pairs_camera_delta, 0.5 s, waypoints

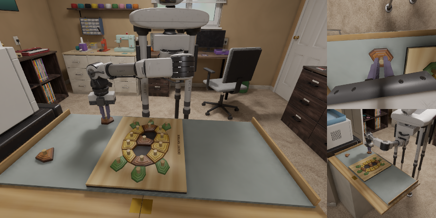R -282 34 782, 0 88 48, 99 -5 9, 13. Base. Camera 449, 1 -88 -48

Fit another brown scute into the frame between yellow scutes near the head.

position x=+11 y=-31 z=-29 rotation rx=+0.2 ry=+4.7 rz=+3.1 grip=-13 | base forward=+0 left=+0 turn_left=+0.0
